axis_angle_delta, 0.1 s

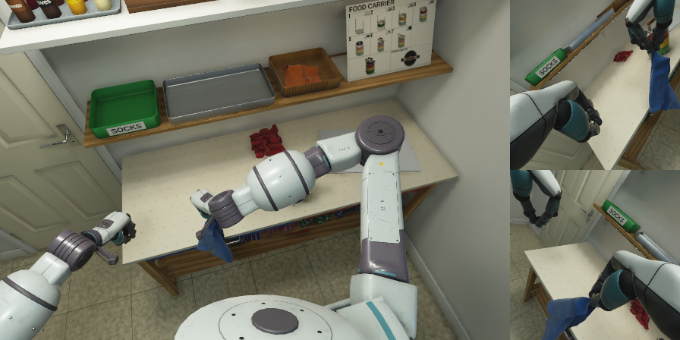R 556 76 1102, 8 -1 -100, 90 42 7, 0, tips 18 47 155, 27 59 153, 6 60 153. L 555 352 1097, 8 0 -100, -90 43 -7, 0, tips 19 -51 152, 31 -64 155, 6 -64 154. Base. Camera 49 21 2036, 56 -14 -81, -27 -96 -2

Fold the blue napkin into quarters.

right position: 0.0 0.0 0.0; gripper: 0.1; thumb: 0.6 3.4 -1.3; index: 0.2 -1.5 -0.7; middle: 0.1 -0.7 -0.4
left thumb: 0.2 -0.4 -0.1; index: -0.1 0.2 -0.1; middle: 0.0 0.1 0.0
base: 0.0 0.0 0.0
